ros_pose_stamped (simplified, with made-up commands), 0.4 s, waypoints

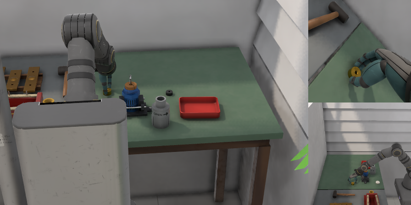R 580 -53 20, 0 0 -100, 99 -15 0, 27, tips 13 19 104, 20 59 105, 6 60 105. Base. Camera -970 -88 935, 84 -7 -53, -9 -100 -1
pose: {position: {x: 0.5804, y: -0.0534, z: 0.0199}, orientation: {x: -0.757, y: -0.653, z: 0.000, w: 0.001}}
gripper: {position: 0.0274}
thumb: {thumb_x: 0.0126, thumb_y: 0.0191, thumb_z: 0.1042}
index: {index_x: 0.0205, index_y: 0.0585, index_z: 0.1050}
middle: {middle_x: 0.0056, middle_y: 0.0597, middle_z: 0.1051}
base: {forward: 0.0000, left: 0.0000, turn_left: 0.000}

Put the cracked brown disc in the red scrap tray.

pose: {position: {x: 0.4898, y: -0.1149, z: 0.1422}, orientation: {x: -0.807, y: -0.590, z: 0.001, w: -0.002}}
gripper: {position: 0.0595}
thumb: {thumb_x: 0.0126, thumb_y: 0.0034, thumb_z: 0.1042}
index: {index_x: 0.0205, index_y: 0.0751, index_z: 0.1051}
middle: {middle_x: 0.0056, middle_y: 0.0756, middle_z: 0.1051}
base: {forward: -0.0001, left: 0.0000, turn_left: 0.000}
